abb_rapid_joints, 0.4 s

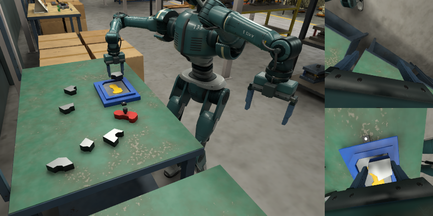R joints 87 76 -94 124 -95 86 -22, 359 -321 85, -1 -1 -100, -94 34 0, 65. L joints 121 1 105 85 57 80 102, 395 541 234, 0 0 -100, 0 100 0, 110. Torso joints 413. Base. Camera 1064 714 632, -62 -58 -54, -69 72 1
T_ROB_R: MoveAbsJ [87.0,76.1,-93.8,123.5,-94.6,85.5,-22.4], vmax, fine, tool0;
T_ROB_R: g_MoveTo 65.1;
T_ROB_L: MoveAbsJ [121.0,0.8,104.5,84.5,57.2,80.0,101.5], vmax, fine, tool0;
T_ROB_L: g_MoveTo 110.0;
Set_torso [413.5];
Set_base [0.0,0.0,0.0];

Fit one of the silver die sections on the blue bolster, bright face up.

T_ROB_R: MoveAbsJ [85.6,75.6,-94.3,123.7,-95.9,84.3,-21.3], vmax, fine, tool0;
T_ROB_R: g_MoveTo 55.5;
T_ROB_L: MoveAbsJ [121.0,0.9,104.6,84.6,57.2,80.0,101.5], vmax, fine, tool0;
